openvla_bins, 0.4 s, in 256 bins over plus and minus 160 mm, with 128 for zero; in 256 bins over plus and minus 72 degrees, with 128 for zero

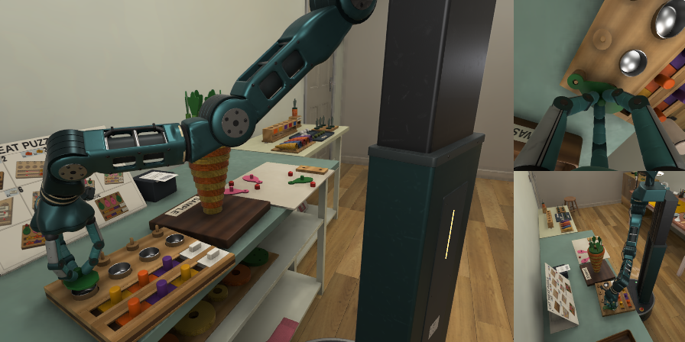R -344 187 605, 3 95 30, 86 13 -50, 8, tips 0 -9 152, 12 7 153, -11 7 152. Base. Camera 1185, -3 -95 -30

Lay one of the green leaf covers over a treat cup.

128 134 129 128 128 128 0 128 128 128 128 128 128 128 128 128 128 128 128
